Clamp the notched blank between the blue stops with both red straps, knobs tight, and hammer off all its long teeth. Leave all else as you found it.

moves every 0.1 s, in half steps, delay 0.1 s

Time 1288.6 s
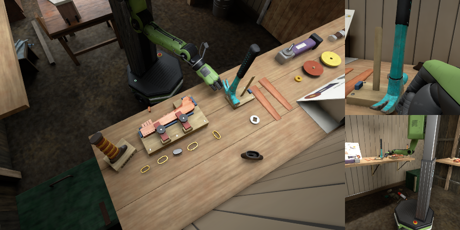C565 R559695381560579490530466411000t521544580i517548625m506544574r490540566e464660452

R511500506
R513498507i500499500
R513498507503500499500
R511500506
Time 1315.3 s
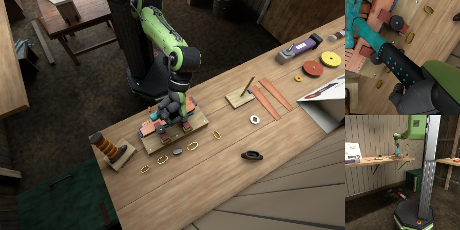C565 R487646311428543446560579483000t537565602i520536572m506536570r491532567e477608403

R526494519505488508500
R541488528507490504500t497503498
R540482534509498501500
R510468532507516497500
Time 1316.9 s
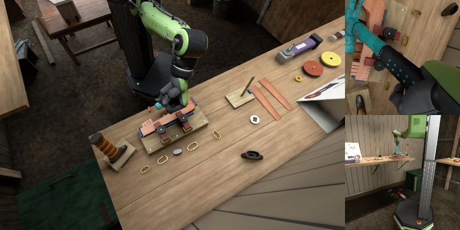C565 R490635321422552465561574473000t536565602i519535572m505535570r491531566e480602403

R634342598524526451500
R602376575520514465500
R523548493507478507500m501506483
R435702412491444544500e465586504
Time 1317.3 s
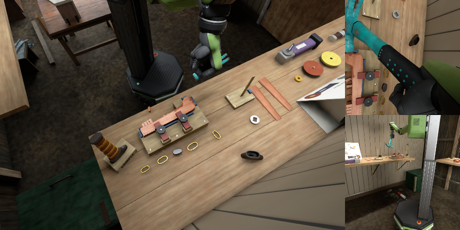C565 R514612337435573478576559472000t536565602i519535572m505536570r491531566e491593405

R345722363481430564500
R293654349473432566500i502508483
R381546423486466534500t497504498
R556460549512514484500
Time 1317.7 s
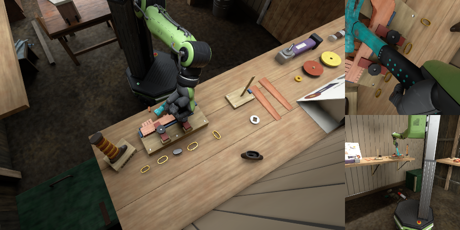C565 R484650309429538441553584490000t537564602i520536571m506536570r491531567e475609404

R662410611524542454500
R585418572520536472500
R455450507509516501500t498505497
R411478480505504510500
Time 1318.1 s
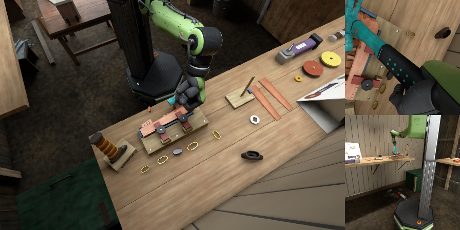C565 R501637323427555458565575485000t536564602i519535571m505535570r491531566e483602404

R447496483
R492500497
Rt498506497
R517488518503502499500r499511481
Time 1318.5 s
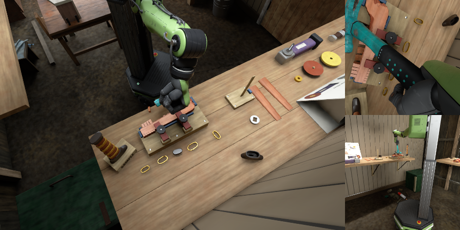C565 R490637318425553459562577485000t537565602i519535571m505535570r491531566e480602403

R521480527501512491500m502506484
R534476533497524482500
R555478537493536474500
R573486546490544470500
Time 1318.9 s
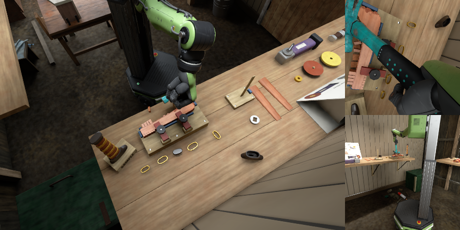C565 R495633323425555463565573477000t537565602i520535571m506535570r491531566e482603404

R580494553487546468500i503508483
R577508555483546466500
R571526549483544463500m501506484
R569544541484544462500
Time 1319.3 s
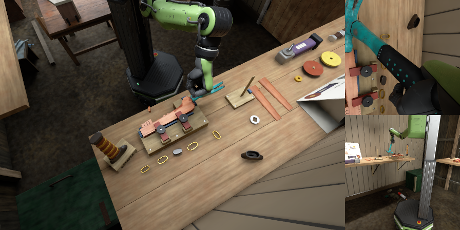C565 R510634333429567478566554448000t537565602i520535571m506535570r491531566e485610407

R568560535484542457500
R568568535484540454500e491558530
R565570536483536452500i502508484e483554534
R560562535484534450500
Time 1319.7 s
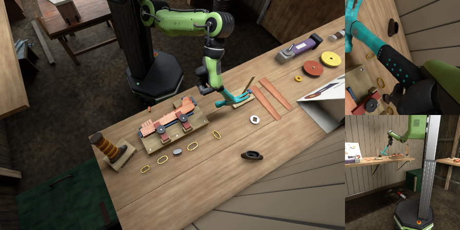C565 R522648342443581487557528423000t537565602i520535571m506535570r491531566e484623412

R555560537487532445500
R554550538488532443500r500511481e469552530
R551544543492530441500
R548546551499530441500e468558529
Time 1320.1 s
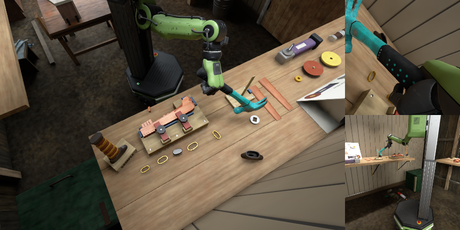C565 R533663350473595487539499408000t537565602i520535571m506535570r491531566e475634420

R545540556502530440500t497506496e468554529
R540546565508530441500e468560532
R536542567513530442500e466548535
R529540570514532443500t497506497e463546536
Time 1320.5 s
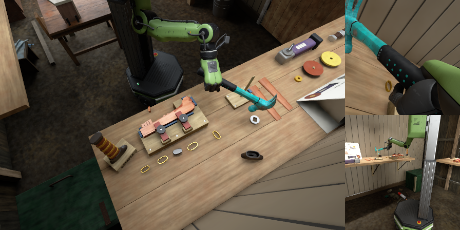C565 R540672360501599490519490402000t537565601i520535572m506535570r491531566e471641424

R523540573519532443500e459546538
R517532572521530444500e458542537
R509526572520530446500r500511482e453538537
R503522570521530447500m500506484e449538536
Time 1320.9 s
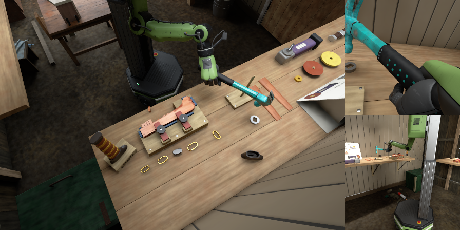C565 R547681377538592497490501401000t537565602i520535572m506535570r491531566e463650435

R500516568523528448500e447534535
R498512567524526447500e444528536
R496508563526524448500e444526536
R495508561527524449500m501506484e445524534
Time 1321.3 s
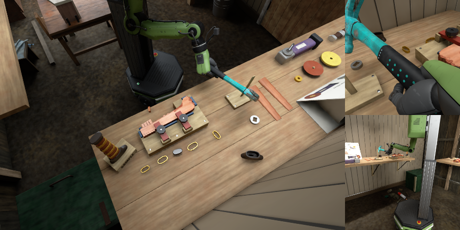C565 R550686392567574500473524407000t537565602i520535572m505535570r491531566e454656444

R496508556527522449500e450520535
R493510552529520450500e450518535
R493510550530518453500e453514537
R492508547531518454500e454512535
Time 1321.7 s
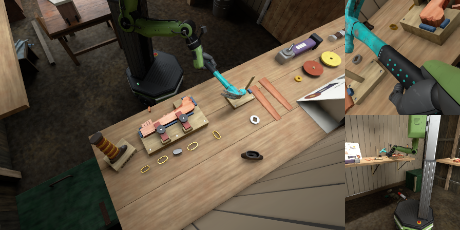C565 R551688406588547499471554421000t537565602i520535572m505535570r491531566e446660454

R492508542530516455500
R491506537531514458500i501508484
R492502528524512465500m502506484e472502525
R492500516518508476500
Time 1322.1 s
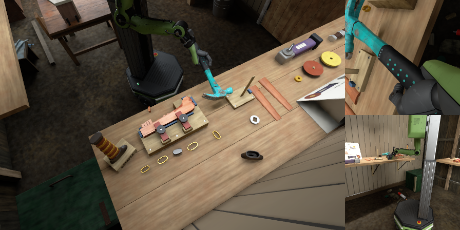C565 R550690418598518493481579441000t537566602i519535572m505535570r491531566e439660464

Rt496505497i502508484
R500490488498496496500
hold
R501492484492496502500
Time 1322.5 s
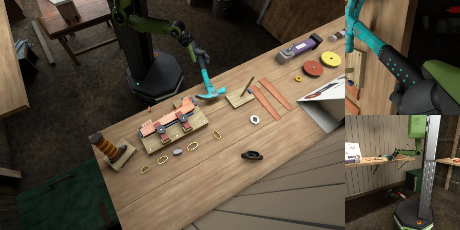C565 R549691421599510490486584448000t536566601i519535572m506535570r491531566e438662466

R499492483489496503500
R499492483489496503500
R499492483489498503500m501506484
hold
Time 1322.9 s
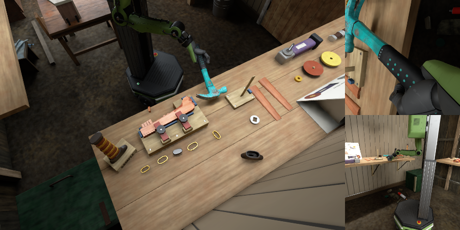C565 R549691421599511492486583445000t536566601i519535572m506535570r491531566e438662466

R499492483490500501500
R499492483490500501500t497505498
hold
R499496483e500510481
